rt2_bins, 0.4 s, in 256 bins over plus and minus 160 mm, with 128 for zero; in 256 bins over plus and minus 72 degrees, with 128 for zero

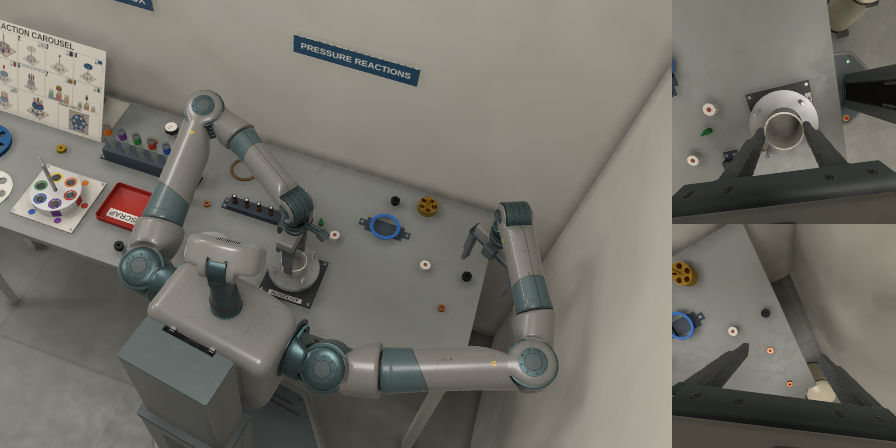R 536 -470 201, 0 0 -100, -42 -91 0, 128. L 377 11 105, 0 0 -100, -100 -6 0, 71. Base. Camera -421 -423 1623, 52 21 -83, 46 -89 6

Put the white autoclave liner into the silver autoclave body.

0 128 128 128 128 128 128 0 128 128 110 128 128 128 130 128 128 128
